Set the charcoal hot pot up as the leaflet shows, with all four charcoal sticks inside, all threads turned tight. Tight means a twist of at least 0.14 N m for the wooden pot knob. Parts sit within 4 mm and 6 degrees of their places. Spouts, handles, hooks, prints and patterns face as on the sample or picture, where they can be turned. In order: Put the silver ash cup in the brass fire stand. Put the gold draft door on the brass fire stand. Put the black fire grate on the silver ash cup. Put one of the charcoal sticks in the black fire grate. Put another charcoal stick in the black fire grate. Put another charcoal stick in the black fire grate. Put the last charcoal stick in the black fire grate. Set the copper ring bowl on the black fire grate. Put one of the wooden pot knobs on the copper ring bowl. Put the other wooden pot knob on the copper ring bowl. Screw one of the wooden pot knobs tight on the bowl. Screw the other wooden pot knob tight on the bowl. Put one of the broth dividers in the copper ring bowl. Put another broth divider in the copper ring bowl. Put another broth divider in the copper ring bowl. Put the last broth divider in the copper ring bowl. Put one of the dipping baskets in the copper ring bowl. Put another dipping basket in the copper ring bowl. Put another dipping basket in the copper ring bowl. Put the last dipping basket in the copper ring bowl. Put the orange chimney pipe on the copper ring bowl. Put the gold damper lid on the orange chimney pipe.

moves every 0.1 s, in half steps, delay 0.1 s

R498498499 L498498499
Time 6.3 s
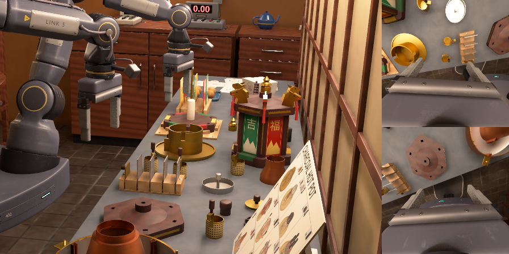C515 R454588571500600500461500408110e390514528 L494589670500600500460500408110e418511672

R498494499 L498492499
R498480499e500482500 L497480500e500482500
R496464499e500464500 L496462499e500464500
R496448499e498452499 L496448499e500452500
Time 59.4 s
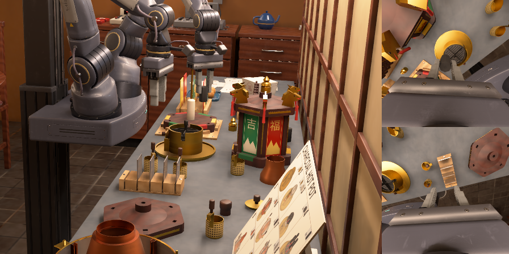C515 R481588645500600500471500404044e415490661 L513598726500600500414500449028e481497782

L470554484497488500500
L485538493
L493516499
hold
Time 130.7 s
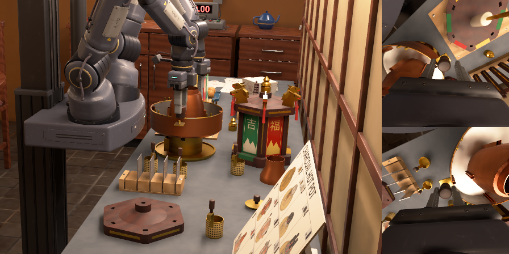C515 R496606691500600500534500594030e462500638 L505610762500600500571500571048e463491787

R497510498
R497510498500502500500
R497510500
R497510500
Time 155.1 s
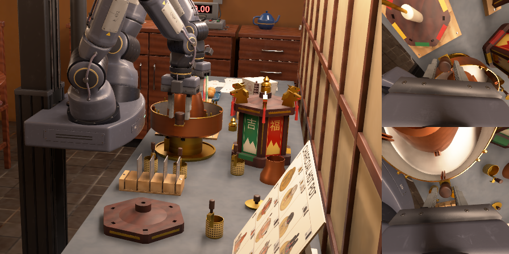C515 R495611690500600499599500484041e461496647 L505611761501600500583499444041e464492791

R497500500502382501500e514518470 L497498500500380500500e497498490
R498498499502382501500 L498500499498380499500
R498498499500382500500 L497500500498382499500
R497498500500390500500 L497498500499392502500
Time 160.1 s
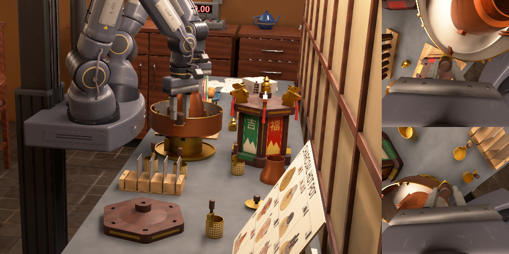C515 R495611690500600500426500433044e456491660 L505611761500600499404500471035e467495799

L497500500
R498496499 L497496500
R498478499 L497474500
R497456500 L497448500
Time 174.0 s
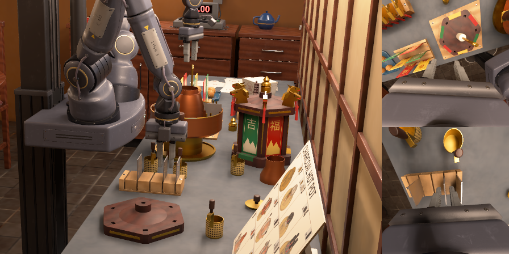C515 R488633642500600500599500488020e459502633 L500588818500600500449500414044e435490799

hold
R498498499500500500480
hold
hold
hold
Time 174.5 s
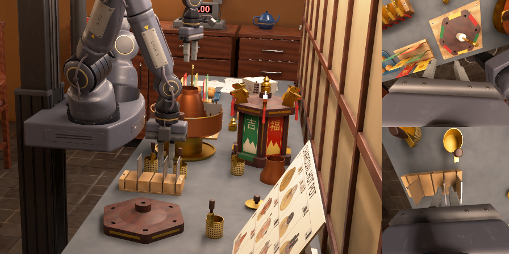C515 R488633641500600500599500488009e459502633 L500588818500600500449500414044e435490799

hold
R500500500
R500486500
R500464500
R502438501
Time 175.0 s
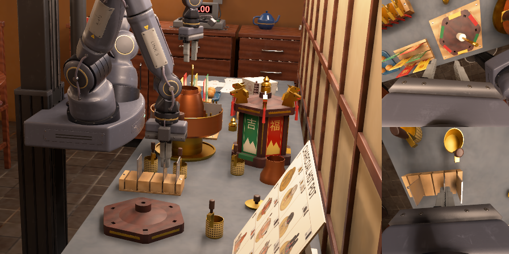C515 R488632642499600500599501489001e458501633 L500588818500600500449500414044e435490799

R502420504
R502410517
R503410541
R506416566
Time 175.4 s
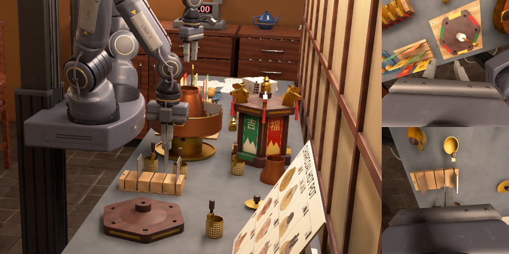C515 R488617643500600500599500488001e443495637 L500588818500600500449500414044e435490799

R512418585
R514418595
R513416600
R512420601502502501500
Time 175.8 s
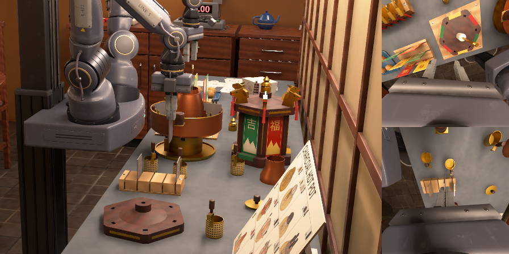C515 R490602656500600500599500488001e433491642 L500588818500600500449500414044e435490799

R512426604
R515432611
R515440614
R516446619
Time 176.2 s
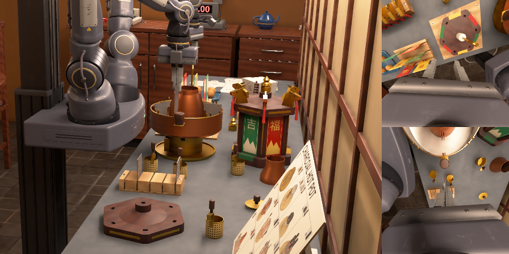C515 R493586677500600500599500488001e434491643 L500588818500600500449500414044e435490799

R517450620
R517460623
R516472622
R516484625501502498500
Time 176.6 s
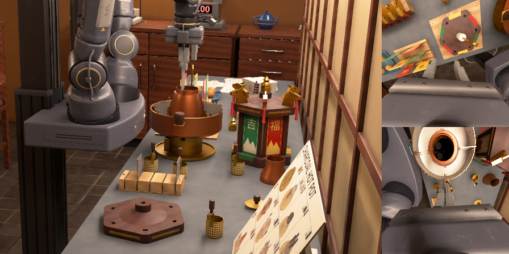C515 R497575702500600500599500488001e448491649 L500588818500600500449500414044e435490799

R516494625
R516498622
R515500611
R511500590
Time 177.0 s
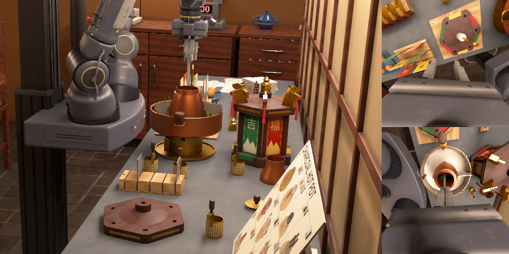C515 R501572731500600500599500487001e464494664 L500588818500600500449500414044e435490799

R507504562
R504518537
R502538517
R499560507
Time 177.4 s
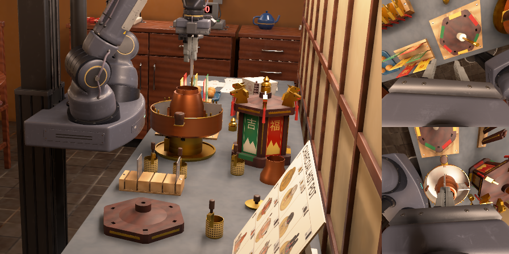C515 R503574746500600500599500487001e471498676 L500588818500600500449500414044e435490799

R499572504
R499570502
R498560499
R497540498
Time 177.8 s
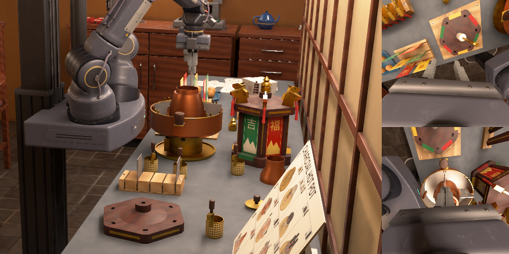C515 R503588748500600500599500487001e476501680 L500588818500600500449500414044e435490799

R497518498
hold
hold
hold
hold
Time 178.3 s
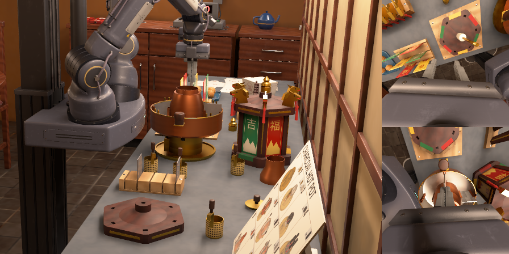C515 R503594747500600500599500487001e477502681 L500588818500600500449500414044e435490799

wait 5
R497498498
hold
hold
R498506499
R498516499502500501500
R497522498
R498526496
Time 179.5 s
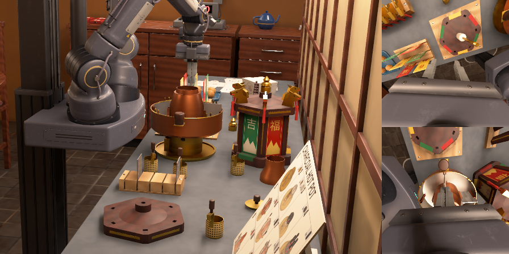C515 R503595747500600501599500487001e478502681 L500588818500600500449500414044e435490799

R497536498e518514506
R500546497
R498552499
R497550498
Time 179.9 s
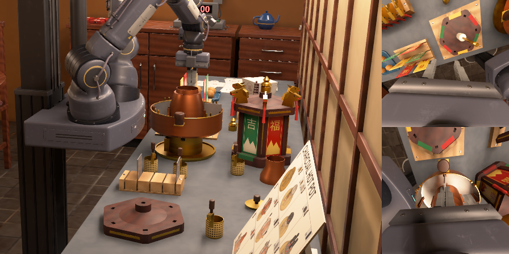C515 R503603747499600501599501487001e481505682 L500588818500600500449500414044e435490799

R497540498
R498526499
R498512499
hold
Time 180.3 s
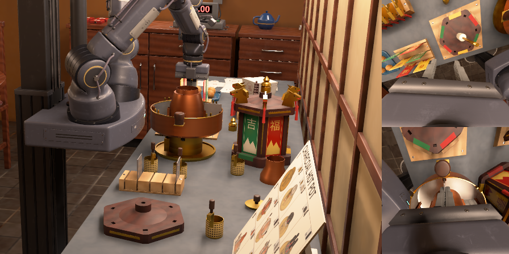C515 R503611747499600501599501487001e484508685 L500588818500600500449500414044e435490799

hold
R497502498500500500519
hold
hold
hold
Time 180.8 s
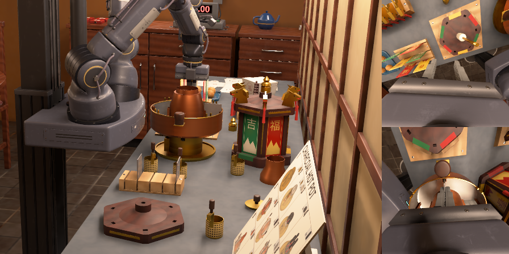C515 R503612747500600501599500487007e484508686 L500588818500600500449500414044e435490799

hold
hold
R498484499
R498460499
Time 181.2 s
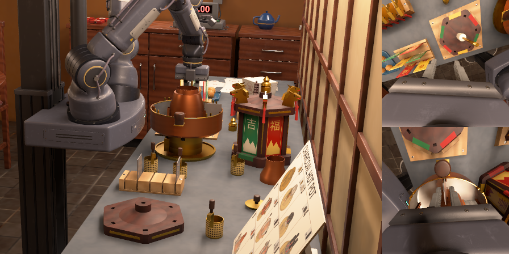C515 R503612747499600501599501487020e484508686 L500588818500600500449500414044e435490799

R498434496
R495416493
R490412480
R485424458
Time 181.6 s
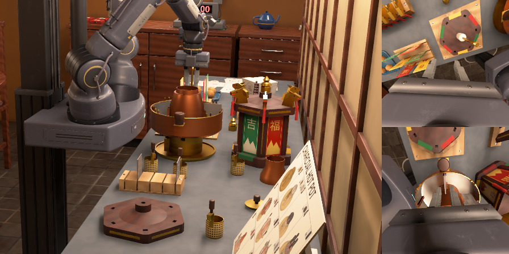C515 R503598746500600501599500487020e480504681 L500588818500600500449500414044e435490799

R478448434
R473474418
R467490400
R461500385
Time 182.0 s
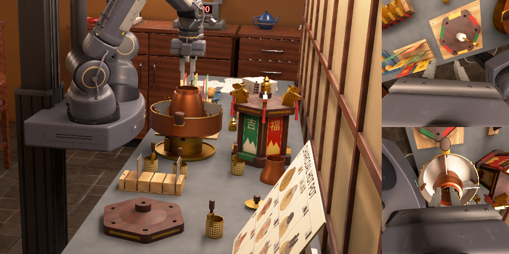C515 R498589732500600501599500487020e471497669 L500588818500600500449500414044e435490799

R457510377
R458524378
R458536378
R460542379
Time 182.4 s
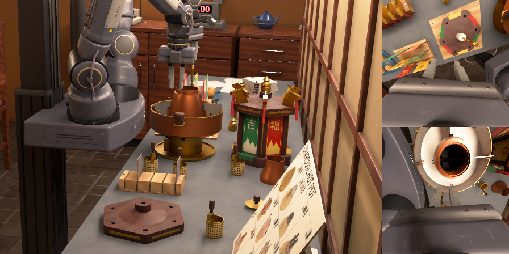C515 R490593708500600501599500487020e456493653 L500588818500600500449500414044e435490799

R458542378498498499500
R458542375
R458542378
R458542375
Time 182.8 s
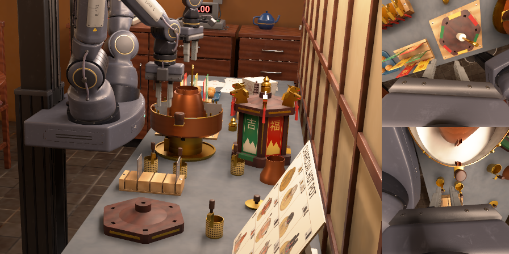C515 R482602682500600501599500488020e440491644 L500588818500600500449500414044e435490799

R460542377
R460542379
R461540385
R467532400
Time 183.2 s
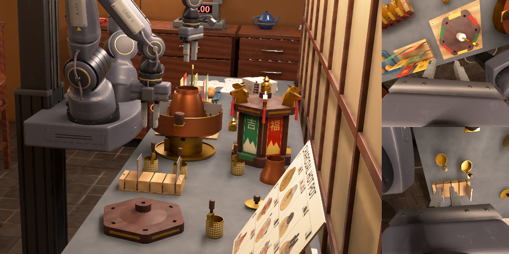C515 R474611657500600501599500488020e428491642 L500588818500600500449500414044e435490799

R477530426
R487532452
R494526475
R497512490
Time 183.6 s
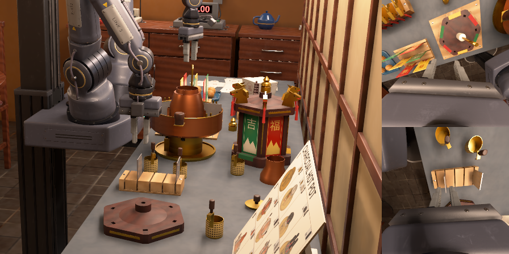C515 R469617644500600501599500488020e429491641 L500588818500600500449500414044e435490799

hold
hold
R500500500
hold
hold
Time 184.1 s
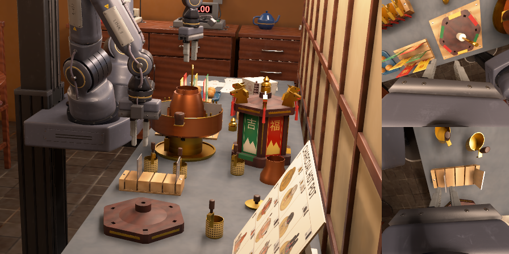C515 R469618643500600500599500488020e431492640 L500588818500600500449500414044e435490799

hold
hold
hold
R500500500
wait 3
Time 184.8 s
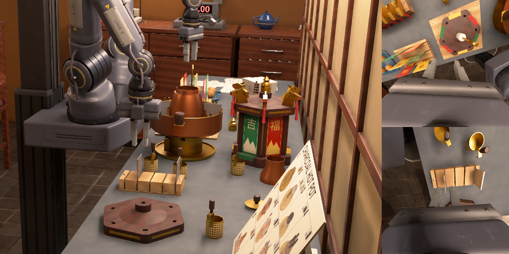C515 R470619643500600500599500488020e431492640 L500588818500600500449500414044e435490799

R498518499497498500500
R497538500
R497550500
R497548500
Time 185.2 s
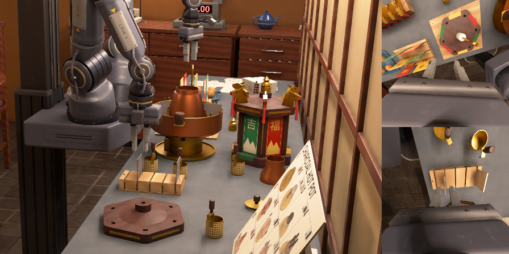C515 R469624643500600499599500489020e436493638 L500588818500600500449500414044e435490799

R499542502
R499538502
R500522500
hold
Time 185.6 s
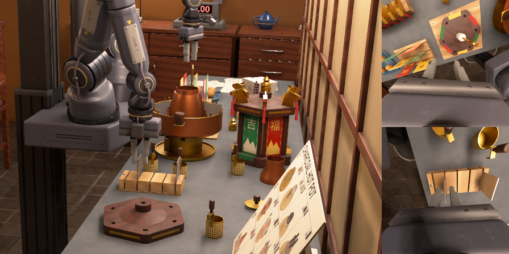C515 R469632644500600500599500488020e450498635 L500588818500600500449500414044e435490799

hold
hold
hold
R497500500500500500480
hold
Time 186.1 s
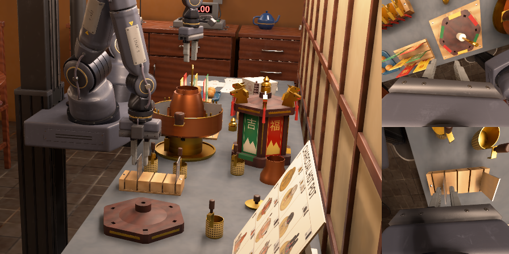C515 R470633644500600499599500488020e452498635 L500588818500600500449500414044e435490799

hold
hold
hold
hold
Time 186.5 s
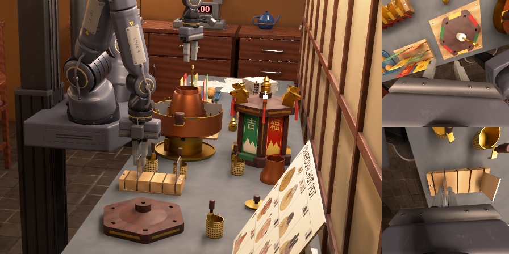C515 R469633644500600499599500488011e452498635 L500588818500600500449500414044e435490799

R498494499
R498472499
R498446499 L497498500
R499422504
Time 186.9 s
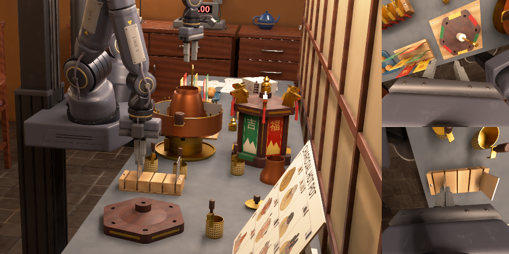C515 R469632643500600499599500488001e449497635 L500588818500600500449500414044e435490799

R504410514
R516410538
R527420562
R539422587
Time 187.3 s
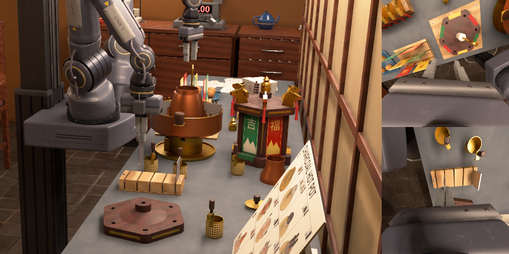C515 R470616645500600499599500488001e426491643 L500588818500600500449500414044e435490799

R544424599
R548422607503502500500
R548424604
R550426608500502500500
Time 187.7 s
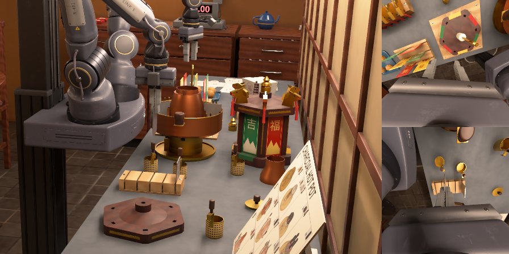C515 R479598666500600499599500488001e422491644 L500588818500600500449500414044e435490799

R551432609500502500500
R551444609
R548456604
R539474589
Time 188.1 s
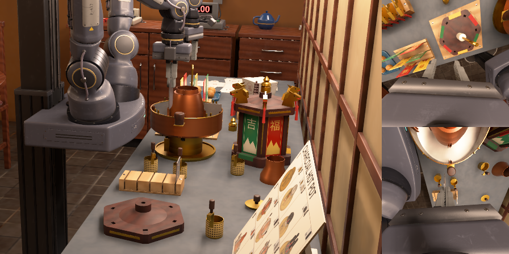C515 R490584688500600499599500487001e436491644 L500588818500600500449500414044e435490799

R530496569
R518526542
R510552520
R502560507
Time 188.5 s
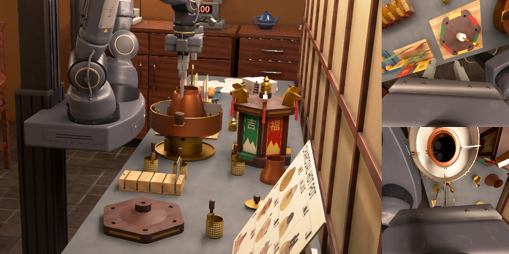C515 R497583703500600499599500487001e451492648 L500588818500600500449500414044e435490799

R499554502
R497532498
hold
R498498499500502500500
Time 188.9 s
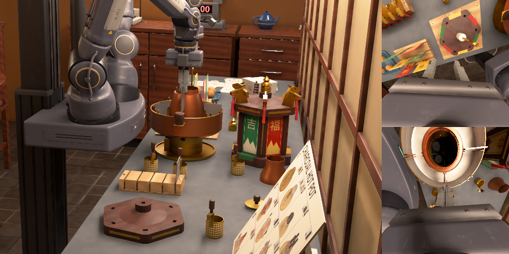C515 R497593704500600499599500487001e458494650 L500588818500600500449500414044e435490799

hold
R498498499
hold
hold
hold
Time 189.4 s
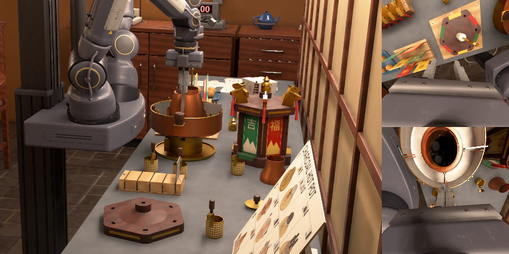C515 R497593704500600499599500486001e458494650 L500588818500600500449500414044e435490799

hold
R497498498
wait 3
R497506500501500498500
R497516500
R496524499
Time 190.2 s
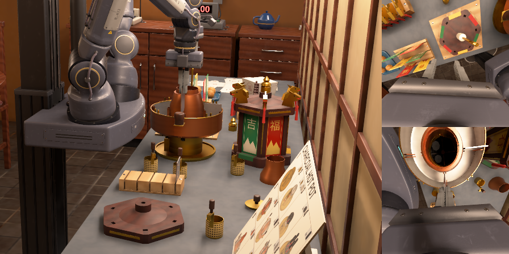C515 R497594704500600500599500486001e458494650 L500588818500600500449500414044e435490799

R498526499
R498536499
R498546499
R497552500
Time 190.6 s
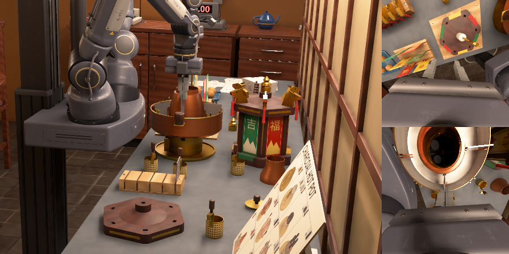C515 R497600704500600500599500486001e462495651 L500588818500600500449500414044e435490799

R497550500
R498542499
R498528499
R498512499
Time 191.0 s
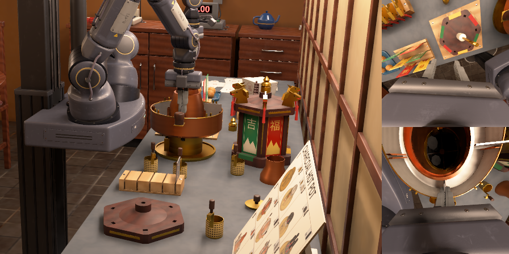C515 R497609704500600500599500486001e469498654 L500588818500600500449500414044e435490799

hold
hold
R498500499501500498519
hold
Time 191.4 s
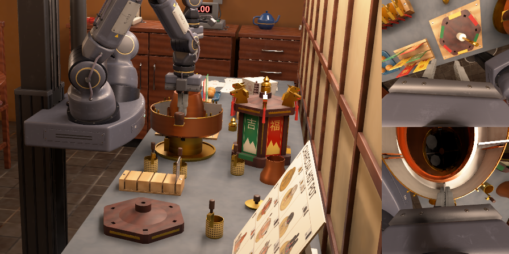C515 R497612704500600500599500486001e470499655 L500588818500600500449500414044e435490799

hold
hold
hold
hold
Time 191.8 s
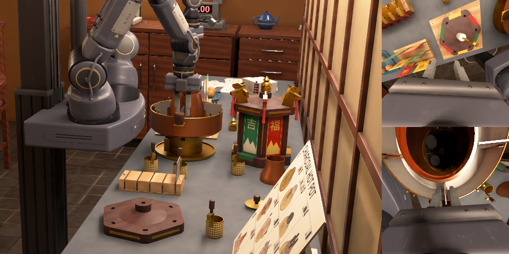C515 R497612704501600500599500486020e470499655 L500588818500600500449500414044e435490799

R496486499
R496464499
R497444498
R499432494
